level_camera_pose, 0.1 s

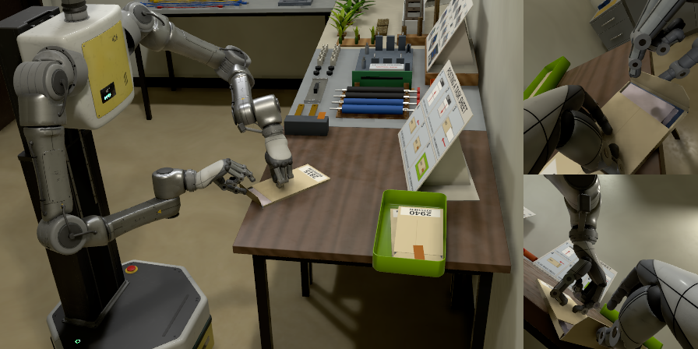R -114 950 1620, 80 60 3, 60 -80 2, 17, tips 15 27 135, 16 73 135, 7 48 80, -11 43 71. L -24 992 1676, 0 100 -1, -31 1 95, 6, tips 17 -35 120, 19 -66 121, 7 -47 79, -11 -44 70. Base. Camera 1000, -4 49 87, 100 7 0
R472738655580560503560420502017t500500500i500500500m500500500r500500500 L494748669500600499469501595006t500500500i500500500m500500500r500500500 B500500500

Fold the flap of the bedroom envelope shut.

R474737657570571503571430503014t500503499i500499500r500500499 L494749670500600500469500595012t499504502i499496503
